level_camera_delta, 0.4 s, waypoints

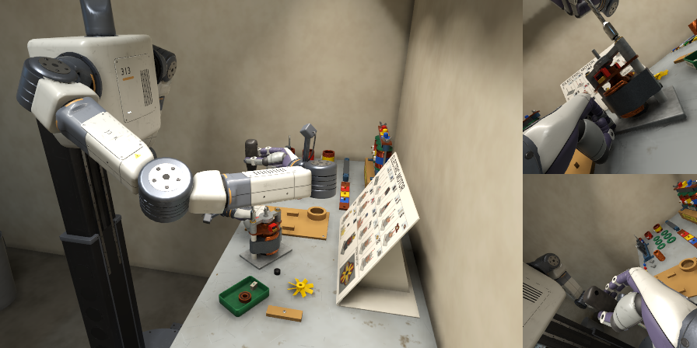R -24 322 864, -93 10 34, 35 6 94, 26, tips 15 22 125, 24 63 126, 7 63 126, -10 43 56, -22 41 51. L 22 628 959, 58 77 -26, -71 64 31, 0, tips 21 -44 80, 17 -51 125, 6 -44 74, -10 -41 66, -22 -39 60. Base. Camera 644, 0 39 92, 100 1 0

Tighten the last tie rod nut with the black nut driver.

R504504499500511501485t502528492i498487496m499484493r500500500l500500500 L501516503502500503500t500500500i499502499m500500500r500500500l500500499 B500500500
